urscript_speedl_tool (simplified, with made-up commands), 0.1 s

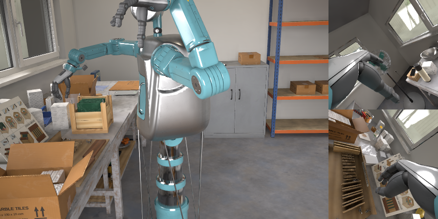R -535 371 1606, 0 100 1, -80 0 -60, 17, tips 15 31 125, 24 63 125, 7 63 125. L -90 35 833, -33 86 -40, 43 51 75, 96, tips 15 12 123, 21 -106 124, 4 -106 125. Base. Camera 666, -1 27 96, 100 3 0

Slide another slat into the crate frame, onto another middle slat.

right: speedl(in_tool([0.152, 0.167, -0.033, -0.01, 0.09, -1.05]), a=5)
right: rq_move(210)
right: set_thumb([0.000, 0.000, 0.000])
right: set_index([0.000, 0.000, 0.000])
right: set_middle([0.000, 0.000, 0.000])
left: speedl(in_tool([0.000, 0.000, 0.000, 0.00, 0.00, 0.00]), a=5)
left: rq_move(0)
left: set_thumb([0.000, 0.000, 0.000])
left: set_index([0.000, 0.000, 0.000])
left: set_middle([0.000, 0.000, 0.000])
set_base([0.000, 0.000, 0.00])
